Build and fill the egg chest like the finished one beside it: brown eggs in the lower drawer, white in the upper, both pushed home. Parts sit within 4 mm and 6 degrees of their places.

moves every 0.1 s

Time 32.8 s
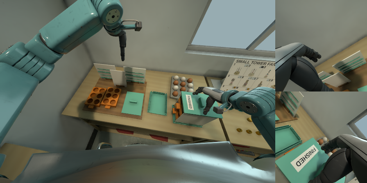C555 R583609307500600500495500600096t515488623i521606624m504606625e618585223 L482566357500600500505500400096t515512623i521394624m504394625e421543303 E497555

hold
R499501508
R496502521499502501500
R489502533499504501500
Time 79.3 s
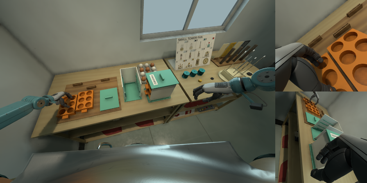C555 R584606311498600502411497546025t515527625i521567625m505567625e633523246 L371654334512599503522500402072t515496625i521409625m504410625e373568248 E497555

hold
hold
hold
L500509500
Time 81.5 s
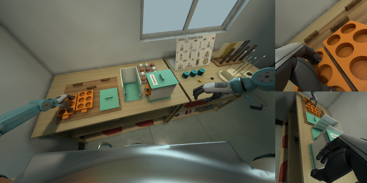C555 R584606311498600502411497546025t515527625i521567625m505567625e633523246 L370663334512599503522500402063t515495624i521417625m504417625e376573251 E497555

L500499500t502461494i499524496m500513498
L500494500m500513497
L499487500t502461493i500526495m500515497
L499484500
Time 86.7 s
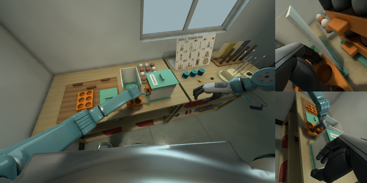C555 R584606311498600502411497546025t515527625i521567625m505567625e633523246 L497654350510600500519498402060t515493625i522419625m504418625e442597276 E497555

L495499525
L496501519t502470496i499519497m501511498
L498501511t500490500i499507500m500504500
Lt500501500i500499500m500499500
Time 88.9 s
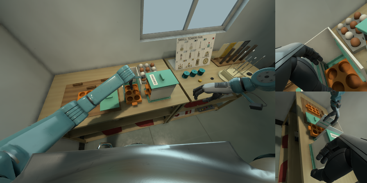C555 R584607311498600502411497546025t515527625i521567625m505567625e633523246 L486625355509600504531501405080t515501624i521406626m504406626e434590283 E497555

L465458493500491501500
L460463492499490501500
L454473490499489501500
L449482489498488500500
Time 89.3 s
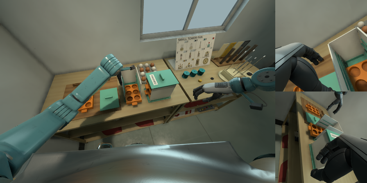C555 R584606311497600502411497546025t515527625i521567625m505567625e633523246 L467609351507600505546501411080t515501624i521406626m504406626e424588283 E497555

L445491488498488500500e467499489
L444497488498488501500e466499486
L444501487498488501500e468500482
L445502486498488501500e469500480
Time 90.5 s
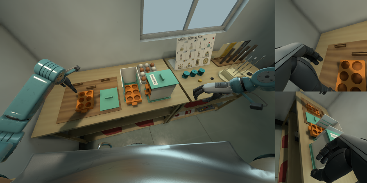C555 R584606311497600502411497546025t515527625i521567625m505567625e633523246 L399610334502600503585499447080t515501624i521406626m504406626e388585257 E497555

L445503484499487501500
L445503484499487501500
L446503484499486501500
L446502484499486501500
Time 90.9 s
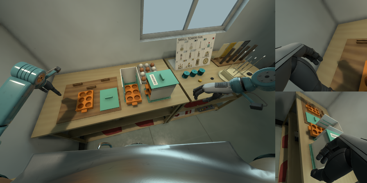C555 R584606311498600502411497546025t515527625i521567625m505567625e633523246 L372611327501600501595499467080t515501624i521406626m504406626e380580249 E497555

L446502483499487501500
L448502483499488501500
L458502486499490501500e491489491
L470502490500492501500
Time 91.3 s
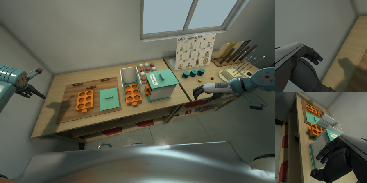C555 R584606311498600502411497546025t515527625i521567625m505567625e633523246 L353612320500600500599500483080t515501624i521406626m504406626e376576243 E497555

L484501494
L494500498
hold
hold
L501500500
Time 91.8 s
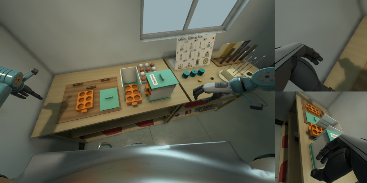C555 R584606311498600502411497546025t515527625i521567625m505567625e633523246 L350612319500600500599500485080t515501624i521406626m504406626e375574242 E497555

B502499498
B506494494
B511486487
B517478481
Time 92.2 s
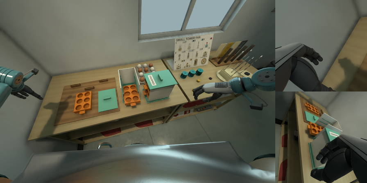C555 R584606311498600502411497546025t515527625i521567625m505567625e634523246 L350613319500600501599500485080t515501624i521406626m504406626e376575243 E497555

B523471475
B527465469
B531460464
B535456460
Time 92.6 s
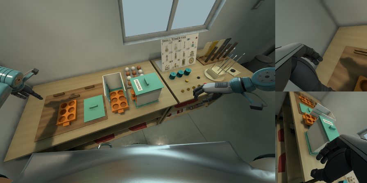C555 R584606311498600502411497546025t515527625i521567625m505567625e634523246 L350612319500600500599500485080t515501624i521406626m504406626e375575243 E497555

B537452457
B539449455
B540447453
B540447452
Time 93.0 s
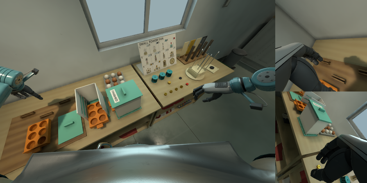C555 R584606311498600502411497546025t515527625i521567625m505567625e633523245 L350612319500600500599500485080t515501624i521406626m504406626e375574242 E497555

B540448453
B539449455
B537452457
B534455460
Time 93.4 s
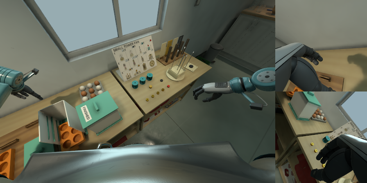C555 R584606311497600502411497546025t515527625i521567625m505567625e633523245 L350612319500600500599500485080t515501624i521406626m504406626e375574242 E497555

B530460464
B526466469
B522472475
B518479481
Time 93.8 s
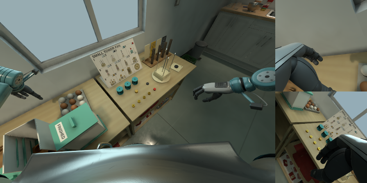C555 R584606311497600502411497546025t515527625i521567625m505567625e634523245 L350612319499600500599501485080t515501624i521406626m504406626e376575244 E497555

B512486487
B506493493
hold
hold
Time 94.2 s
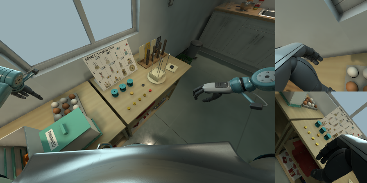C555 R584606311497600502411497546025t515527625i521567625m505567625e633523245 L350612319500600500599501485080t515501624i521406626m504406626e375575242 E497555

hold
hold
hold
hold
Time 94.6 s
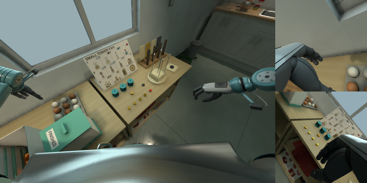C555 R584606311498600502411497546025t515527625i521567625m505567625e633523246 L350612319500600500599500485080t515501624i521406626m504406626e375575242 E497555

hold
L500514500t501497500i500502500m500503500
L500529500t501491500i500508500m500509500
L501544500t500488500i500511500m500512500
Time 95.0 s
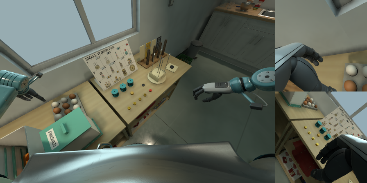C555 R584606311498600502411497546025t515527625i521567625m505567625e633523246 L350620319500600500599500485069t515496624i521411626m504412626e376577242 E497555

L501552500t500489500i500511500m500510500
L502556500t500492500i500504500m500503500
L501554500500500500500t500501500m500502500
L501545500t500498500i500503500m500502500
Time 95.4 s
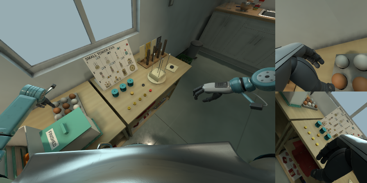C555 R584606311498600502411497546025t515527625i521567625m505567625e633523246 L350643319500600500599500485055t515488625i521418626m504418626e382585242 E497555

L501532499t501486499i500511499m500507499
L501517500t500499500i500501500m500501500
Lt500502500i500498500m500499500
hold
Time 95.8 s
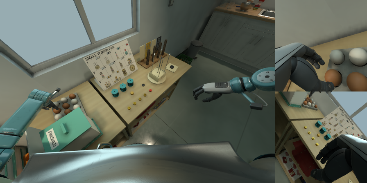C555 R584606311498600502411497546025t515527625i521567625m505567625e633523246 L351650319500600500599500485049t515485624i521421626m504420625e385588243 E497555

hold
hold
L500509500
L499517500
L499521500e505503506
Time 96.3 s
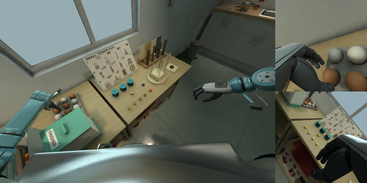C555 R584606311498600502411497546025t515527625i521567625m505567625e633523246 L351652319500600500599500485051t515486624i521420626m504420625e386589244 E497555

L500518500e504503505
L501511500
L500504500
hold
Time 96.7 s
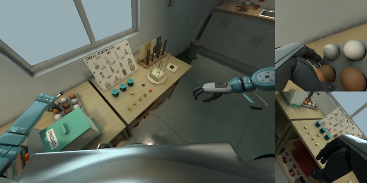C555 R584606311498600502411497546025t515527625i521567625m505567625e633523246 L350658319500600500599500485051t515486624i521420626m504420625e388590245 E497555

Lt500497500i500503500m500503500
Lt500495500i500505500m500505500
Lt500495500i500505500m500505500
Lt500495500i500505500m500505500
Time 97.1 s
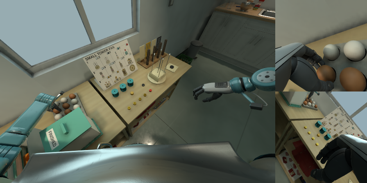C555 R584606311498600502411497546025t515527625i521567625m505567625e633523246 L350658319500600500599500485042t515482625i521425626m504425625e388590245 E497555

Lt500496500i500506500m500505500
Lt500496500i500506500m500505500
Lt500501500i500501500m500505500
Lm500505500
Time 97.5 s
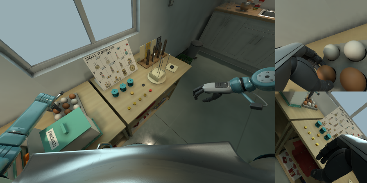C555 R584606311498600502411497546025t515527625i521567625m505567625e633523246 L350658319500600500599500485037t515481625i521428626m504430626e388590245 E497555

Lt500496499i500504499m500500499
Lt500490498i500506499m500500499
L500499500
L500491500t500492499m500502500
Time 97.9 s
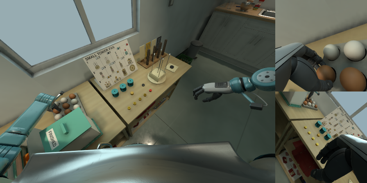C555 R584606311498600502411497546025t515527625i521567625m505567625e633523246 L350658319500600500599500485035t515479624i522429626m504429625e388590245 E497555

L500482500t501492499i499506499
L500479500m500503499
L500481500i499507499
L500489500t501491499
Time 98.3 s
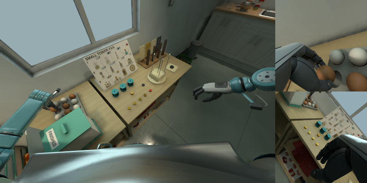C555 R584606311498600502411497546025t515527625i521567625m505567625e633523246 L350650319500600500599500485035t515480624i521429626m504430625e385588244 E497555

L500496500t501490498i500507498
Lt501489498i500508498m500503499
hold
hold
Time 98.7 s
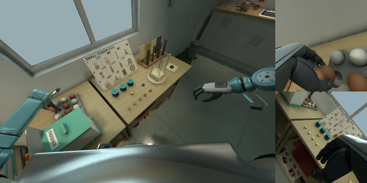C555 R584606311498600502411497546025t515527625i521567625m505567625e633523246 L350649319500600500599500485035t515479624i521430625m504430625e385588243 E497555

L500488497500502500500
L500475492500504500500
L500463482500506500500
L501458474501508499500e474469464
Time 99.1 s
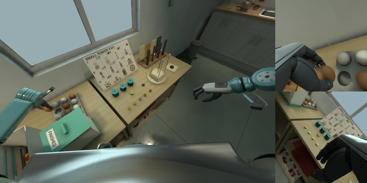C555 R584606311498600502411497546025t515527625i521567625m505567625e633523245 L350638314500600501598500479035t515479624i521430625m504430625e380583237 E497555

L502456469500509499500
L504457467499509500500
L506459466499509500500
L507460464499510500500e499484457
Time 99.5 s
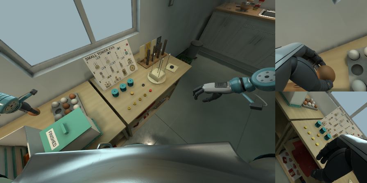C555 R584606311497600502411497546025t515527625i521567625m505567625e633523245 L352620300500600501594500465035t515479624i521430625m504430625e371568220 E497555

L506464461499510500500e511501454
L503469458499509500500e518508453
L502478461499509500500e520507458
L503488466499508500500e520506463
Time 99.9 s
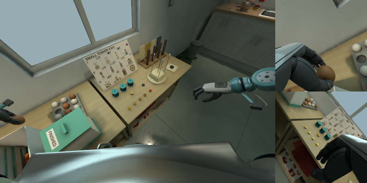C555 R584606311498600502411497546025t515527625i521567625m505567625e633523246 L354609284500600500588500452035t515479624i521430625m504430625e377569201 E497555

L504498470500507500500
L504506472500507500500e526512470
L506515471500508500500e532517471
L508523471500509500500e538520472
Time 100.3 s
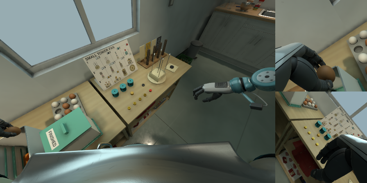C555 R584606311498600502411497546025t515527625i521567625m505567625e633523246 L356612272500600500582501443035t515479624i521430625m504430625e388574187 E497555

L511533471499510500500e542518473
L514540472499510500500e545517476
L515545477500511500500e542515482
L516545483500511499500e533510487
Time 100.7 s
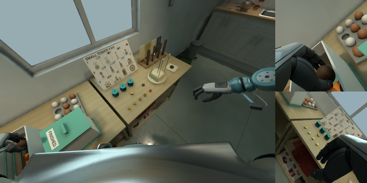C555 R584606311498600502411497546025t515527625i521567625m505567625e633523246 L362630261500600500572500430035t515479624i521430625m504430625e406581177 E497555

L513539490500509499500e519504492
L508533495500507500500e509502496
L504528498
L502523499
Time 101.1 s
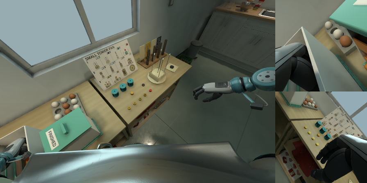C555 R584606311498600502411497546025t515527625i521567625m505567625e633523246 L365642259500600500566500425035t515479624i521430625m504430625e412583175 E497555

L500513500
hold
L500500501
hold
hold
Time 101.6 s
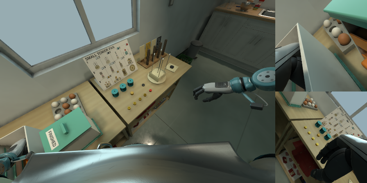C555 R584606311498600502411497546025t515527625i521567625m505567625e633523246 L365645259500600500566500425035t515479624i521430625m504430625e413585176 E497555

L500503500
L500507500
L500507500
L500504500t500492499i499506499m501502500
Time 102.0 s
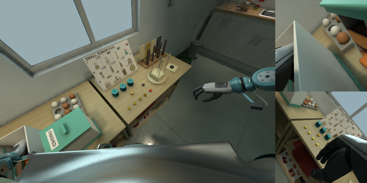C555 R584606311498600502411497546025t515527625i521567625m505567625e633523245 L365648259500600500566500425035t515479624i521430625m504430625e413585177 E497555

Lt500497500i500502500m500501500
Lt500501500i500499500m500499500
Lt500501500i500499500
Lt500502500i500498500m500498500
